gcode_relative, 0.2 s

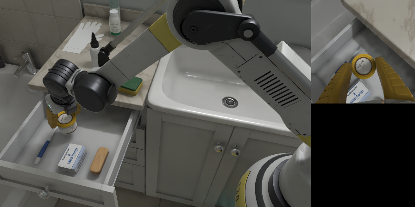R 745 -154 99, 30 -21 -93, -56 -83 0, 67. Camera 336 341 788, 13 -67 -73, -97 -22 3

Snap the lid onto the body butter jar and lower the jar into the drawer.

G91 G1 X-0.4 Y0.5 Z-22.9 A0.0 B0.0 C0.0 S57.3
